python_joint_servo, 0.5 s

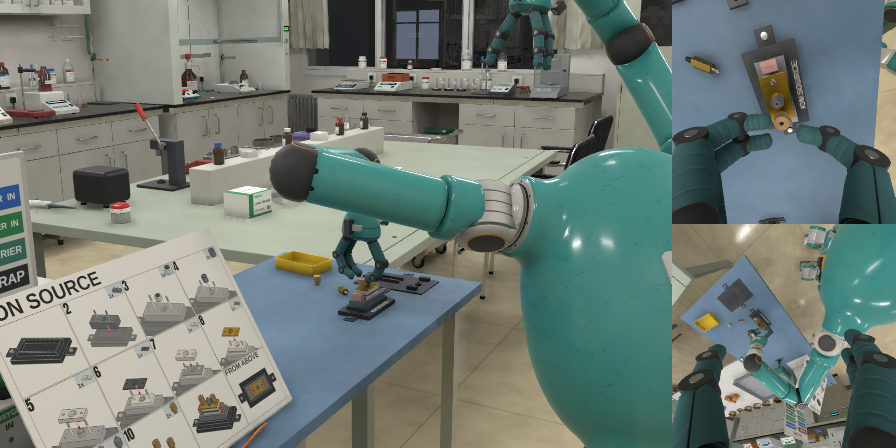R joints 163 35 -51 69 132 -115 -91, 283 64 507, -3 26 -97, -99 -14 -1, 126, tips 0 -75 146, 12 74 147, -12 74 147. L joints 79 107 -48 130 -77 82 -110, 378 344 71, 0 1 -100, -93 -38 0, 23, tips 0 21 130, 12 -20 130, -12 -19 130. Torso joints 370. Base. Camera -1019 911 567, 91 -33 -24, -35 -94 -1
right.servo_j([2.839, 0.610, -0.889, 1.197, 2.301, -2.001, -1.584])
right.gripper.move(0.126)
right.move_thumb(0.000, -0.075, 0.146)
right.move_index(0.012, 0.074, 0.147)
right.move_middle(-0.012, 0.074, 0.147)
left.servo_j([1.372, 1.873, -0.844, 2.276, -1.353, 1.424, -1.921])
left.gripper.move(0.023)
left.move_thumb(0.000, 0.021, 0.130)
left.move_index(0.012, -0.020, 0.130)
left.move_middle(-0.012, -0.019, 0.130)
torso.move(0.370)
base.move(0.000, 0.000, 0.000)

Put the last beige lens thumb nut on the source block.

left.servo_j([1.402, 1.836, -0.803, 2.206, -1.324, 1.502, -1.482])
left.gripper.move(0.024)
